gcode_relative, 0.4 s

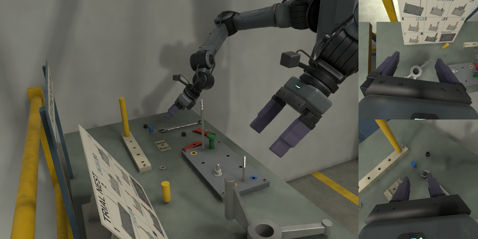R 534 -446 100, 58 -42 -70, -59 -81 0, 46. L 571 246 307, 65 -17 -74, -26 -97 0, 94. Camera 919 677 587, -32 -86 -40, -92 38 -6

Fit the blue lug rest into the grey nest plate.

T1 G91 G1 X52.8 Y-25.3 Z-13.9 A-0.2 B-0.1 C5.3 S45.6
T2 G91 G1 X0.1 Y0.0 Z0.0
